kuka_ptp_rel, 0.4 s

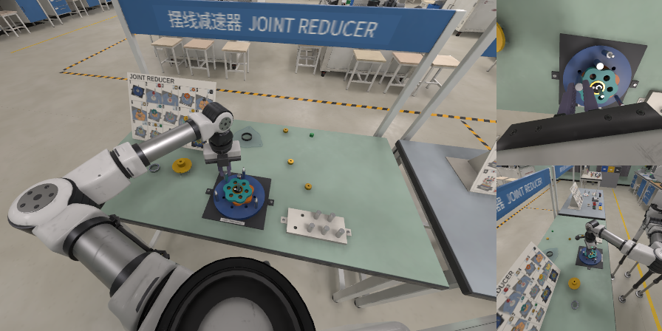R joints -59 91 88 117 88 91 122, 679 6 910, 0 0 -100, 0 -100 0, 15. Torso joints 636. Base. Head -9 49. Camera 247 -12 1425, 65 -10 -75, -15 -99 0

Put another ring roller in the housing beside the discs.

PTP_REL {A1 -0.24, A2 -0.66, A3 1.12, A4 0.38, A5 1.47, A6 -1.03, A7 -0.10}
GRIP(0.0)
